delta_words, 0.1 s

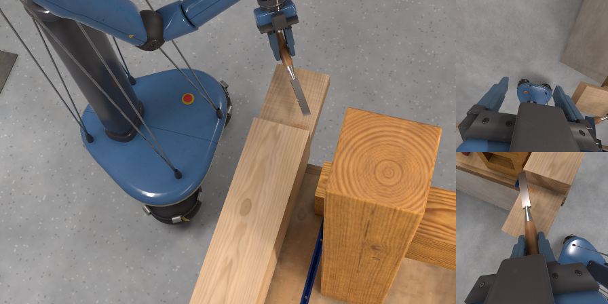R -28 1458 908, 15 83 -54, -96 0 -27, 27. L 179 1385 1121, 5 100 -3, -23 -1 -97, 94. Camera 1637, -10 91 40, 99 11 0

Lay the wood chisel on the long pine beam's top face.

R up 6 away 1 tipaway 0 close 13 L right 0
